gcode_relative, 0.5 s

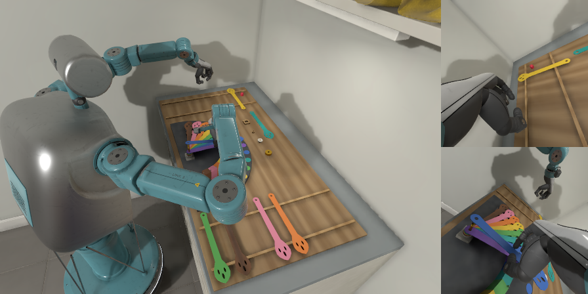R 482 -251 94, 1 -1 -100, 64 77 0, 6, tips 18 31 106, 18 60 108, 7 43 71. L 757 73 123, 0 0 -100, -100 -1 0, 13, tips 17 -27 106, 17 -67 108, 6 -43 74. Base. Camera -49 -745 719, 56 49 -67, 66 -75 1

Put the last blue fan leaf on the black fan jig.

T1 G91 G1 X0.2 Y0.0 Z-7.1 A0.0 B0.0 C0.0 S5.3
T2 G91 G1 X0.0 Y0.0 Z0.0 A0.0 B0.0 C0.0 S12.9
